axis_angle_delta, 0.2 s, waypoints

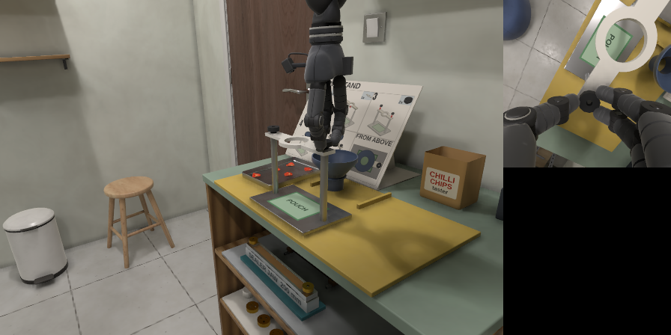R 835 -323 208, 1 0 -100, 100 9 1, 19, tips 0 -22 176, 15 21 178, -15 20 178. Base. Camera 232 -606 386, 74 58 -34, 60 -80 -5

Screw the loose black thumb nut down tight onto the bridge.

position: 0.0 0.1 0.1; rotation: 0.00 0.00 1.00 14.5; gripper: 2.5; thumb: 0.0 -0.2 0.0; index: 0.0 0.3 0.0; middle: 0.0 0.4 0.0
base: 0.0 0.0 0.0
